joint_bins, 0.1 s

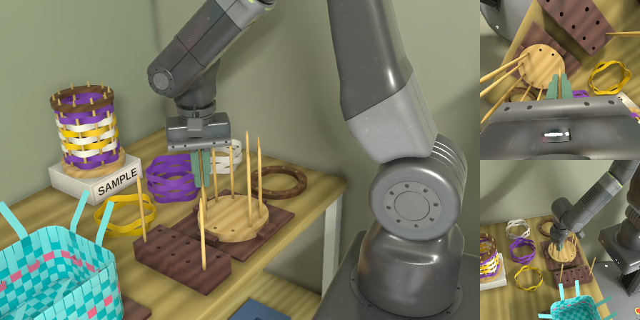R joints -2 28 106 0 46 57, 446 -49 115, 0 0 -100, 82 58 0, 5. Torso joints 461. Camera -23 680 613, 41 -78 -47, -89 -45 -4

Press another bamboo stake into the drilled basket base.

128 128 128 128 128 128 46 128
